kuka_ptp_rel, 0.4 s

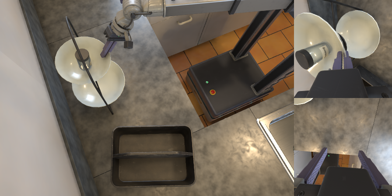R joints 8 142 168 0 -90 -8, 754 -271 283, 0 0 -100, 0 -100 0, 80. L joints -18 173 201 -13 -57 -66, 925 -64 326, 57 2 -82, -82 -3 -57, 3. Torso joints 942. Camera 943 418 1124, -12 -29 -95, -92 40 -1

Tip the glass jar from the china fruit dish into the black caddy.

L: PTP_REL {A1 -0.31, A2 -2.3, A3 -2.3, A4 -0.79, A5 -0.29, A6 1.22}
L: GRIP(0.0)
